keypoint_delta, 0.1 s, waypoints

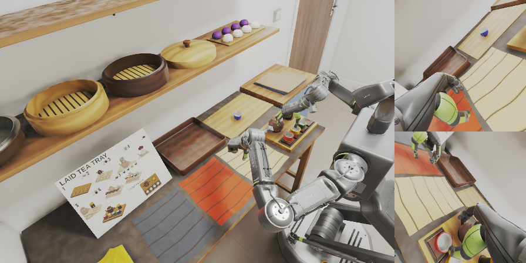R 385 798 907, 0 100 -1, -94 0 35, 66, tips 15 7 124, 23 87 125, 6 88 125, -10 41 66, -22 39 60. L 117 816 741, 1 100 -1, 53 -1 -85, 47, tips 15 -16 124, 24 -78 125, 6 -78 125, -10 -40 66, -21 -39 59. Base. Camera 939, -7 66 75, 99 11 0

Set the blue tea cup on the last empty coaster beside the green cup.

R454493541504502510495498511t500499500i500501500m500501500r500500500l500500500 L500500500502500497497500504t500501500i500500500m500500500r500500501l500500500 B500500500
